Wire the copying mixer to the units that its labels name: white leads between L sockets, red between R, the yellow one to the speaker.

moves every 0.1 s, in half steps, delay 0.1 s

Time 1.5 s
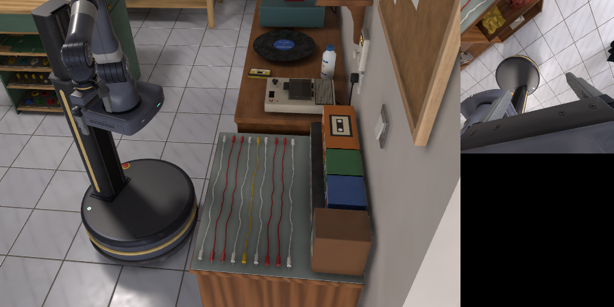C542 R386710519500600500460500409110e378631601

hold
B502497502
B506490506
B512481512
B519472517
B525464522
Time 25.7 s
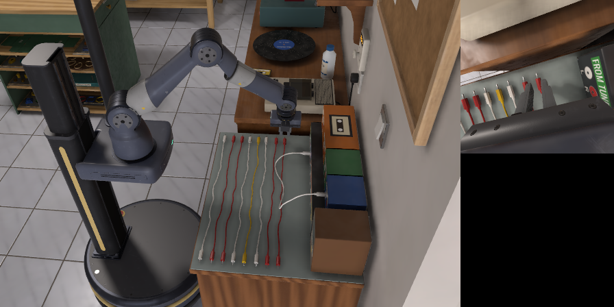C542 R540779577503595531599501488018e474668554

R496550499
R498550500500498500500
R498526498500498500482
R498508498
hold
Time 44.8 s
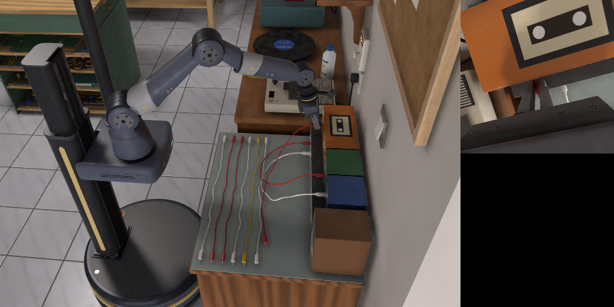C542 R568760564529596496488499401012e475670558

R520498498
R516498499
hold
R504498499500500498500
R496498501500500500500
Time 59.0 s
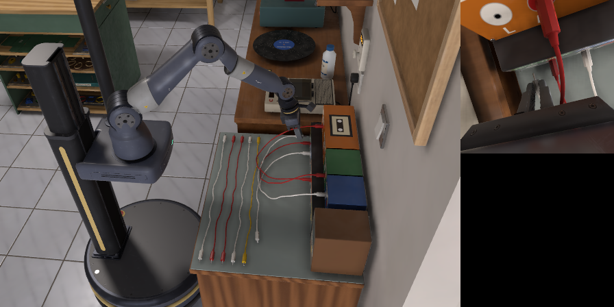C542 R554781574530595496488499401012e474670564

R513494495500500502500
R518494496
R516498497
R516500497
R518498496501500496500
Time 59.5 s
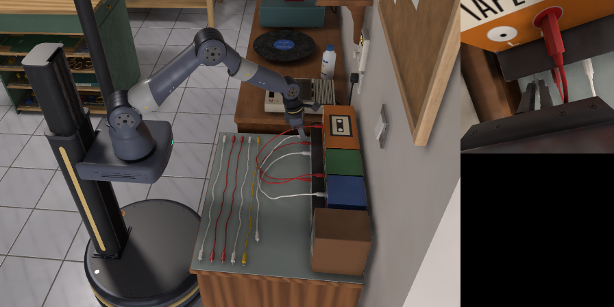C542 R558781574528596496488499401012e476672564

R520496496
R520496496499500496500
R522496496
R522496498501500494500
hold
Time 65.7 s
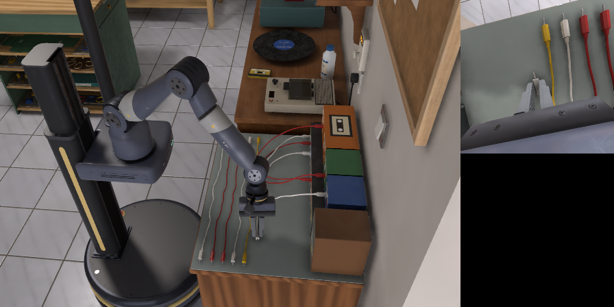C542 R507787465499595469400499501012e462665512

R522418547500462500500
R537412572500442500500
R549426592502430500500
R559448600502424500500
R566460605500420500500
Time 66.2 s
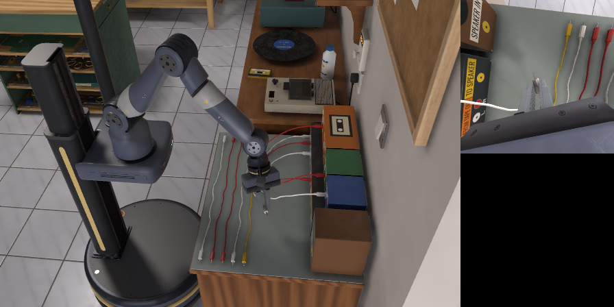C542 R517767482513595472411499455012e454651525

R567464609500420500500
R571466606502420500500
R579470598502422500500
R598476572502428500500
R610488541502438500500
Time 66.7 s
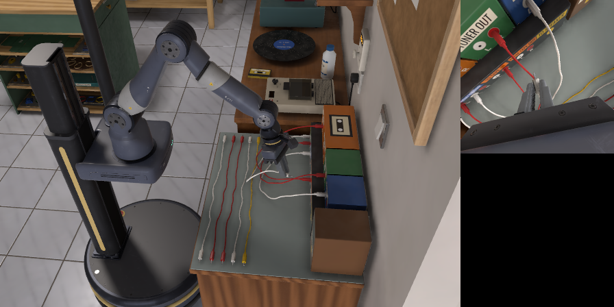C542 R534759507527595486458499409012e455650533

R595504513500462500500
R567514499500484498500
R534512495
R509504496
hold
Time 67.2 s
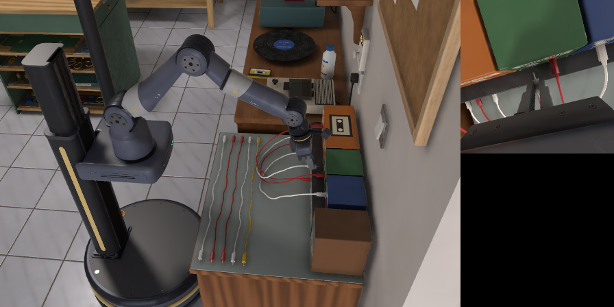C542 R556760512530595496488500401012e467662532

R498498498500500500500
hold
R500498498
R505498497500498502500
R513496495
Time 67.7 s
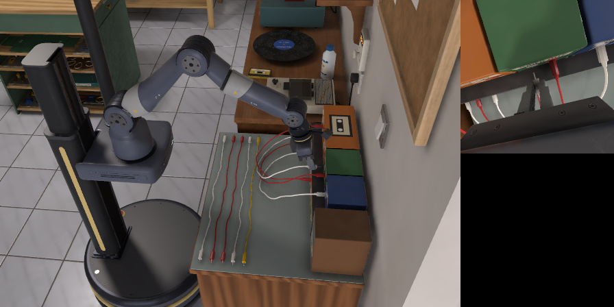C542 R556760512530595496488500401012e468662532

R517498494500498502500
R516498497
R516498497
R518498496500500498500
R520498496499500496500
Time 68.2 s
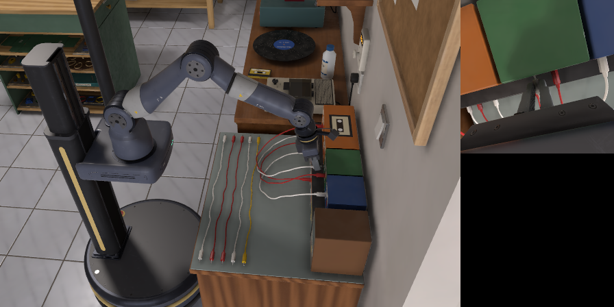C542 R560760511528596497489500401012e470666531

R520498496499502494500
R522498496
R520498496
R518498496
R516498497
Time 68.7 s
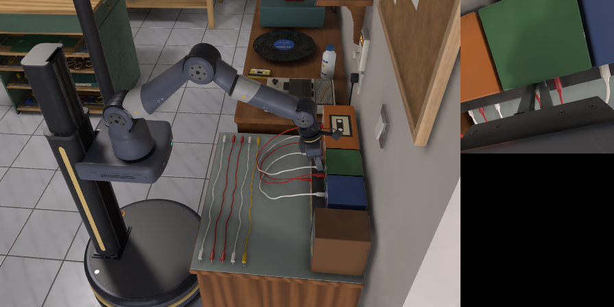C542 R563760511528596497489500401012e472668531

R507498496499500494500
R498498498498500498500
R496498499
hold
hold
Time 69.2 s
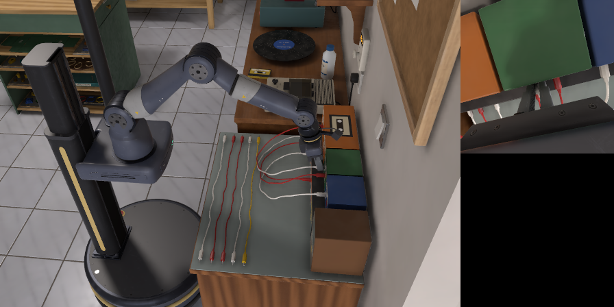C542 R563760511528596496489499401012e472667531

R498498498500500500510
R498498498500500500506
hold
hold
R490486502
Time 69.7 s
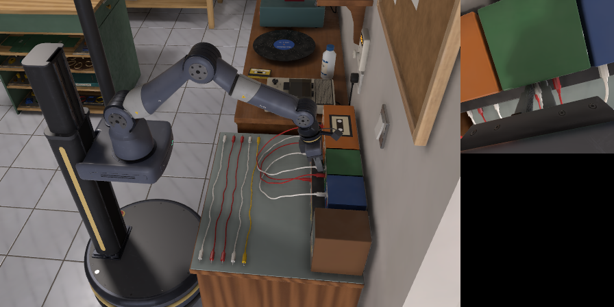C542 R562760510528596496489499401018e472667531

R480464502
R453458501500512498500
R414474499499530496500
R396494478499544496500
R399510443499552496500
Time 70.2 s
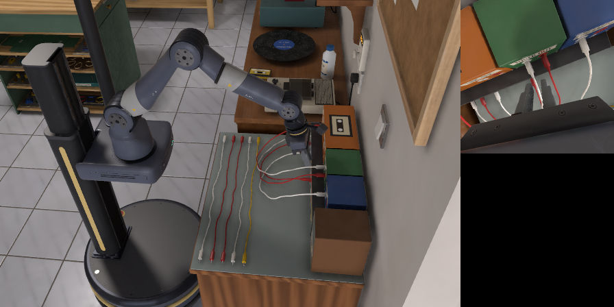C542 R546753509529595490470499405018e459653533

R409522414499556496500
R419528404497560495500
R426528399495564495500
R428528396495566497500
R425528395495568497500
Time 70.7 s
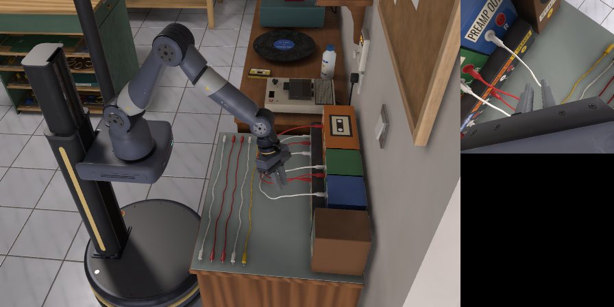C542 R526760487524593474427500432018e453650528

R425530395493568497500
R427528394493564497500
R428528396494562499500
R428532398494558499500
R433538403494552501500
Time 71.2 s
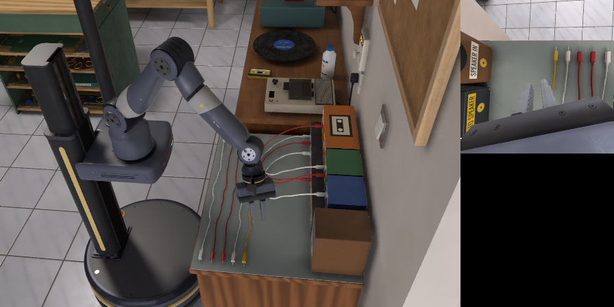C542 R506768459505591460401499485018e453654516

R447542419494540501500
R464544444496524501500
R481532469498512500500
R494514489
hold
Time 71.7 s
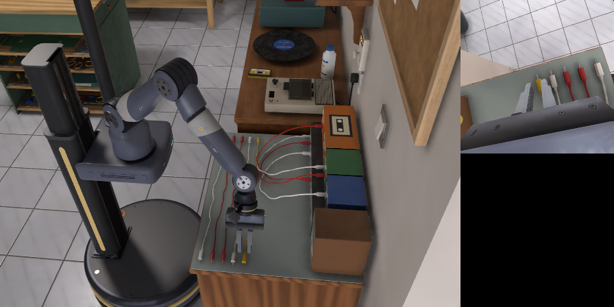C542 R496778443494590457401499512018e455663505

hold
R500528502
R500556502
R498550502
R498524500500500498482
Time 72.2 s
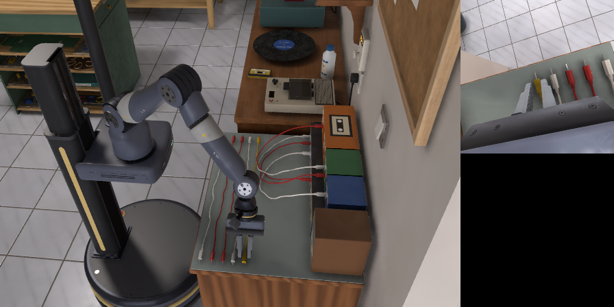C542 R496787443494590457401498511018e458668502

R498506500
hold
hold
R500496502500498500500
R504476507500490500500
R511452512500476500500
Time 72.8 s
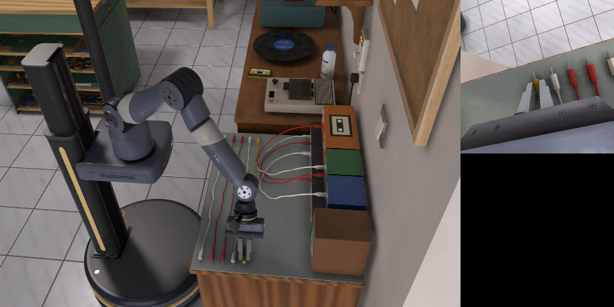C542 R496787443495590457401499510012e458667502

R523438514500454500500
R537440513500436500500
R551452510500426500500
R558468506500424500500
R560484502500428500500
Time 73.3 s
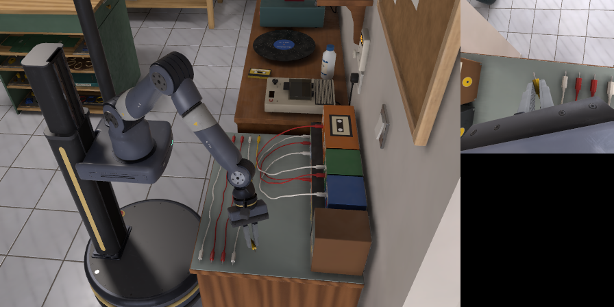C542 R505774446514590459406499466012e452659506

R559492500500430500500
R559498500500430500500
R563500499500428500500
R567504501500426498500
R573512499500424498500
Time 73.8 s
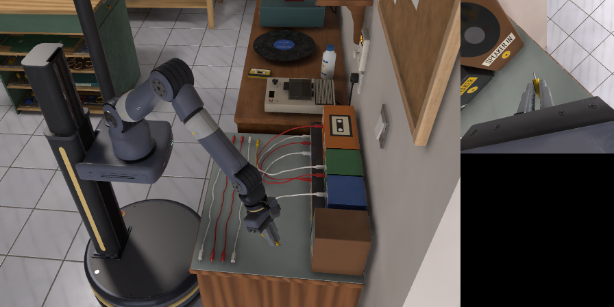C542 R523772446537591479453499412012e454666500

R567524499500438500500
R553540497500464500500
R533538499500486498500
R513518502
hold
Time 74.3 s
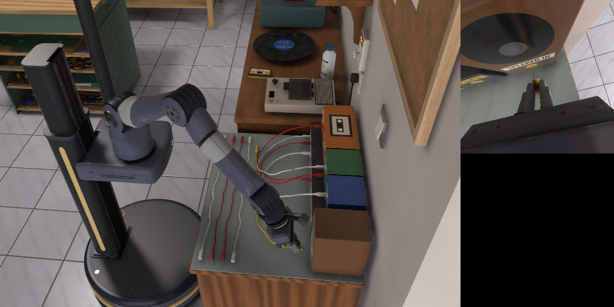C542 R537780445542590495488500401012e461679495

R496498501
hold
hold
R506498501501500504500
R514496499501500506500
R518496498
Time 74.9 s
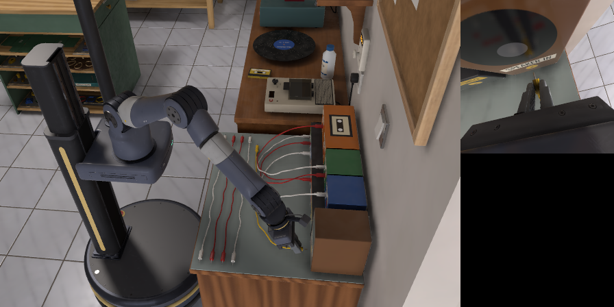C542 R538780445542591495488500401012e461680495

R516496499
R516498499
R516498499500500498500
R520498498499500496500
R520498498499500494500
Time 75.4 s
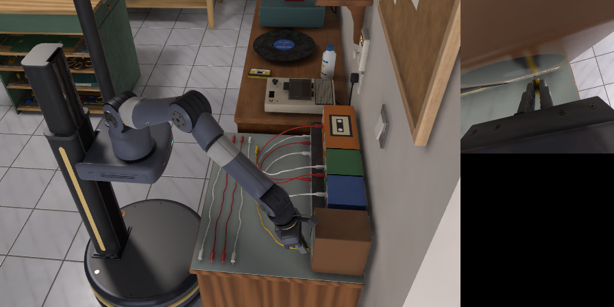C542 R542780445540592495488500401012e464684495

R522498498
R524498497
hold
hold
R506498499498500498500
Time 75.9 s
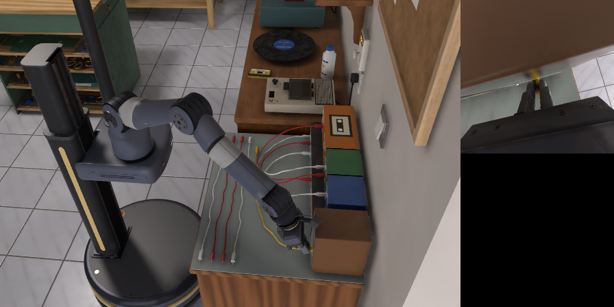C542 R544780444540591496488501401012e464685495

R498498500
R496498501498500500500
hold
hold
hold
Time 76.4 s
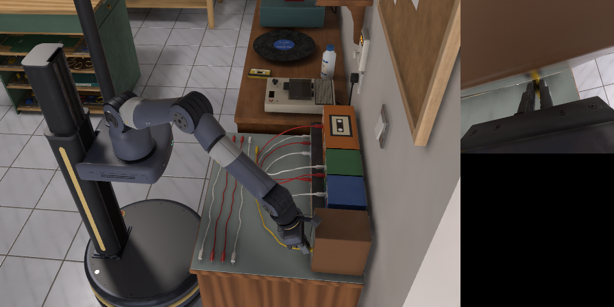C542 R544780444540591495488499401012e464684495

hold
R496498501
hold
R494498501
hold
hold
R498498500500500500500
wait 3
R498498500500500500510
R498498500500500500506
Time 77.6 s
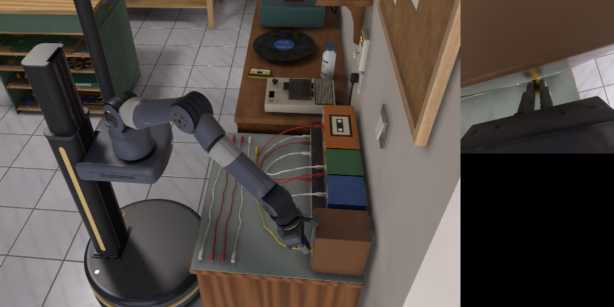C542 R544780444541591495488499401013e464684495

hold
hold
R492490502
R476468505
R452454514
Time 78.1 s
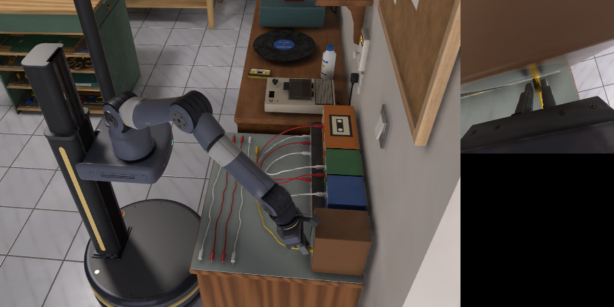C542 R542779445540591495488499401018e464684495

R425462532500498500500
R414480560500490502500
R429490592500474502500
R450496616501462504500
R460498626501454504500
